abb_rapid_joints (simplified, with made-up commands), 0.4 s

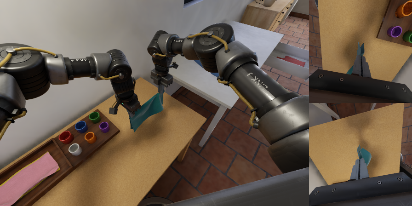R joints 93 4 -124 47 -65 25 12, 664 -166 987, 0 1 -100, -81 -59 0, 2. L joints 92 0 -108 79 -70 4 116, 537 10 989, 2 -4 -100, 81 59 0, 2. Torso joints 855. Base. Head -12 50. Camera 125 -16 1546, 63 -13 -77, -21 -98 0
T_ROB_R: MoveAbsJ [92.8,3.8,-124.1,47.4,-65.3,24.9,12.3], v10, fine, tool0;
T_ROB_R: g_MoveTo 1.9;
T_ROB_L: MoveAbsJ [91.8,0.1,-108.3,79.3,-69.8,4.1,115.9], v10, fine, tool0;
T_ROB_L: g_MoveTo 1.9;
Set_torso [854.5];
Set_base [0.0,0.0,0.0];
Set_head [-12.0,50.0];

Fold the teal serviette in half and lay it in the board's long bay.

T_ROB_R: MoveAbsJ [93.7,2.9,-124.6,46.1,-66.1,26.5,11.7], v30, fine, tool0;
T_ROB_R: g_MoveTo 1.8;
T_ROB_L: MoveAbsJ [93.0,0.3,-108.1,79.1,-70.3,5.5,115.4], v30, fine, tool0;
T_ROB_L: g_MoveTo 0.0;
Set_torso [853.6];
